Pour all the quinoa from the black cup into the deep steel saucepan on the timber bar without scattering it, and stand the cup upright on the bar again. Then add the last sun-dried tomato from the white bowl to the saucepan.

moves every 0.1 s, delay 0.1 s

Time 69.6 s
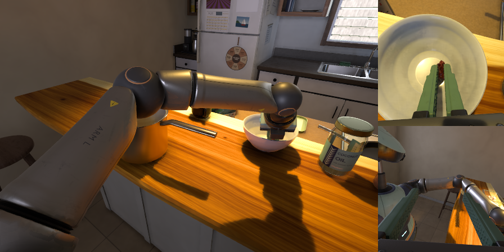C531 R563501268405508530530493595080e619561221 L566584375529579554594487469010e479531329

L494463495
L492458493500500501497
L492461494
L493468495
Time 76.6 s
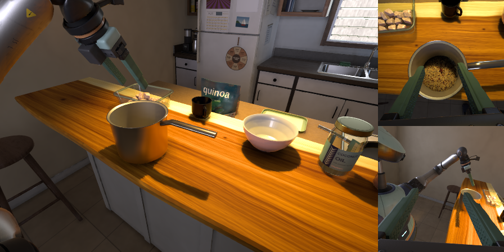C531 R563501268405508530530493595080e619561221 L466538366526582550589500454058e403537314

L500496496
hold
L500500500
hold
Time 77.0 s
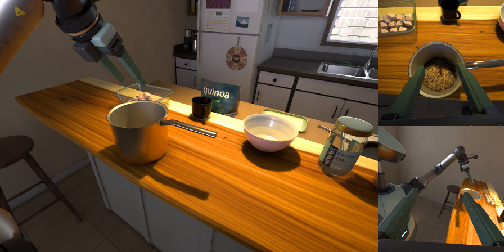C531 R563501268405508530530493595080e619561221 L466537364527581552589500454058e402538313

hold
hold
hold
hold
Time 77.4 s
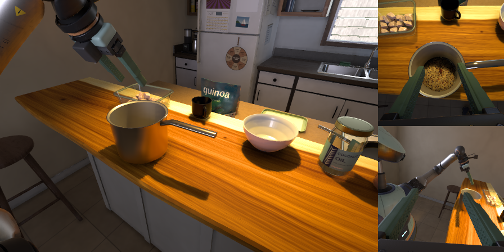C531 R563501268405508530530493595080e619561221 L466536364527581552589500454058e403538313

hold
hold
hold
hold
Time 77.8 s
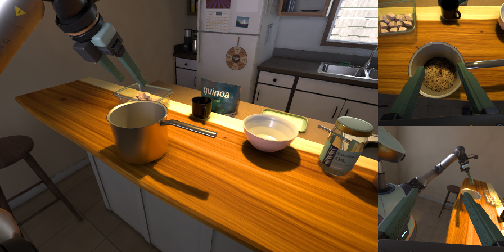C531 R563501268405508530530493595080e619561221 L466537364527581552589500454058e403538313

hold
hold
hold
hold
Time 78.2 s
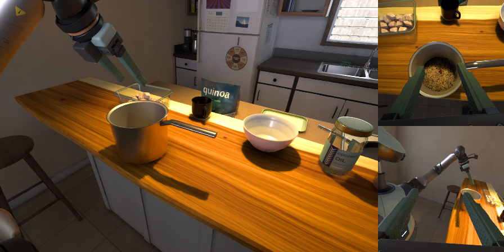C531 R563501268405508530530493595080e619561221 L466537364527581552589500454058e403538313

hold
hold
hold
hold
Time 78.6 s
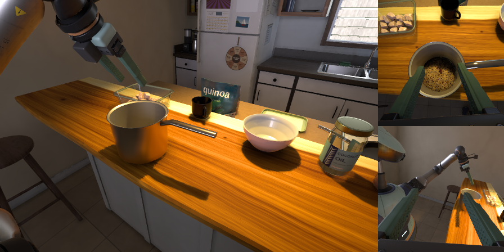C531 R563501268405508530530493595080e619561221 L466537364527581552589500454058e403538313

hold
hold
hold
hold
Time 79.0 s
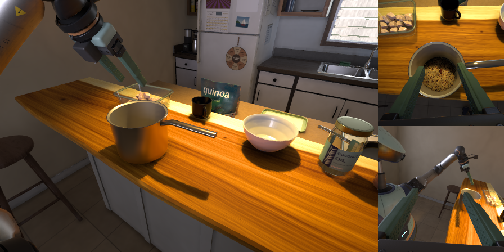C531 R563501268405508530530493595080e619561221 L466537364527581552589500454058e403538313

hold
hold
hold
hold
